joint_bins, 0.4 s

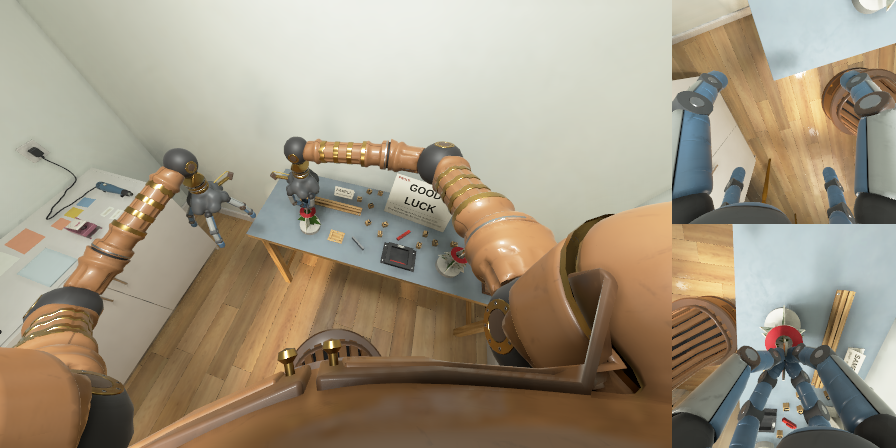R joints 22 71 -96 87 69 -82 133, 699 0 187, 4 0 -100, 40 -92 1, 1, tips 0 -10 178, 12 2 178, 2 11 178, -10 -2 177. L joints 59 55 -82 101 56 -103 126, 661 323 214, 0 0 -100, 0 -100 0, 195, tips 0 110 179, 110 0 179, 0 -110 179, -110 0 179. Torso joints 527. Camera 107 -11 937, 53 -10 -84, -19 -98 0

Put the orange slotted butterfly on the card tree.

128 128 128 128 128 128 128 8 128 117 133 138 134 133 131 139 134 121 125 131 128 128 128 128 128 128 128 255 128 128 128 128 128 128 128 128 128 128 128 128 128
